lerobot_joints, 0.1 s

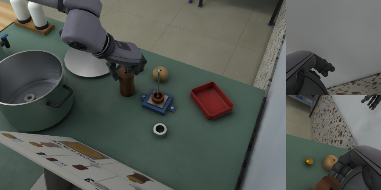R joints -27 14 101 41 -45 -48, 273 -284 85, 0 0 -100, 81 59 0, 46, tips 15 13 125, 23 75 126, 5 74 126, -12 43 56, -28 40 51. L joints 35 -17 46 157 46 -164, 637 -18 204, 0 0 -100, -100 0 0, 96, tips 15 12 123, 26 -105 124, 5 -106 125, -16 -106 122, -40 -102 103. Torso joints 693. Base. Camera 411 -810 644, -11 62 -78, 99 15 -2
{"right_j1.pos": -27.0, "right_j2.pos": 14.4, "right_j3.pos": 100.7, "right_j4.pos": 41.3, "right_j5.pos": -44.6, "right_j6.pos": -48.2, "right_grip.pos": 48, "right_thumb_x.pos": 14.7, "right_thumb_y.pos": 13.4, "right_thumb_z.pos": 124.5, "right_index_x.pos": 23.0, "right_index_y.pos": 75.2, "right_index_z.pos": 125.5, "right_middle_x.pos": 5.0, "right_middle_y.pos": 74.0, "right_middle_z.pos": 125.9, "right_ring_x.pos": -11.8, "right_ring_y.pos": 42.8, "right_ring_z.pos": 55.7, "right_little_x.pos": -27.7, "right_little_y.pos": 40.0, "right_little_z.pos": 50.7, "left_j1.pos": 34.6, "left_j2.pos": -16.6, "left_j3.pos": 46.1, "left_j4.pos": 156.5, "left_j5.pos": 46.0, "left_j6.pos": -163.9, "left_grip.pos": 100, "left_thumb_x.pos": 15.0, "left_thumb_y.pos": 12.0, "left_thumb_z.pos": 123.1, "left_index_x.pos": 25.9, "left_index_y.pos": -105.4, "left_index_z.pos": 124.4, "left_middle_x.pos": 5.0, "left_middle_y.pos": -106.2, "left_middle_z.pos": 125.3, "left_ring_x.pos": -16.1, "left_ring_y.pos": -106.3, "left_ring_z.pos": 121.7, "left_little_x.pos": -39.7, "left_little_y.pos": -102.0, "left_little_z.pos": 103.2, "t1.pos": 693.1, "forward.pos": 0.0, "left.pos": 0.0, "turn_left.pos": 0.0}

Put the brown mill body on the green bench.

{"right_j1.pos": -28.5, "right_j2.pos": 16.3, "right_j3.pos": 105.5, "right_j4.pos": 40.7, "right_j5.pos": -46.7, "right_j6.pos": -42.5, "right_grip.pos": 56, "right_thumb_x.pos": 14.7, "right_thumb_y.pos": 8.8, "right_thumb_z.pos": 124.5, "right_index_x.pos": 23.5, "right_index_y.pos": 80.3, "right_index_z.pos": 125.5, "right_middle_x.pos": 5.0, "right_middle_y.pos": 79.6, "right_middle_z.pos": 125.9, "right_ring_x.pos": -11.7, "right_ring_y.pos": 42.4, "right_ring_z.pos": 57.2, "right_little_x.pos": -27.4, "right_little_y.pos": 39.6, "right_little_z.pos": 50.9, "left_j1.pos": 34.6, "left_j2.pos": -16.7, "left_j3.pos": 46.0, "left_j4.pos": 156.5, "left_j5.pos": 46.0, "left_j6.pos": -163.9, "left_grip.pos": 100, "left_thumb_x.pos": 15.0, "left_thumb_y.pos": 12.0, "left_thumb_z.pos": 123.1, "left_index_x.pos": 25.9, "left_index_y.pos": -105.4, "left_index_z.pos": 124.4, "left_middle_x.pos": 5.0, "left_middle_y.pos": -106.2, "left_middle_z.pos": 125.3, "left_ring_x.pos": -16.1, "left_ring_y.pos": -106.3, "left_ring_z.pos": 121.7, "left_little_x.pos": -39.7, "left_little_y.pos": -102.0, "left_little_z.pos": 103.2, "t1.pos": 693.2, "forward.pos": 0.0, "left.pos": 0.1, "turn_left.pos": 0.0}
